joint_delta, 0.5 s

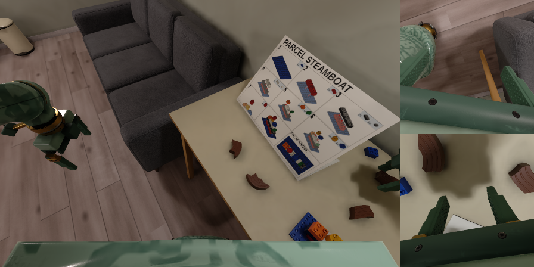R joints 55 97 -81 106 99 -63 -33, 314 -550 81, 6 -4 -100, -88 47 -7, 58. L joints 70 74 -81 115 103 -93 -21, 396 373 113, 1 1 -100, 100 1 1, 110. Torso joints 336. Base. Head 0 56. Camera 138 0 580, 56 0 -83, 0 -100 0

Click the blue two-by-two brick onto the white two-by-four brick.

R522337554197534486368500 B500500500
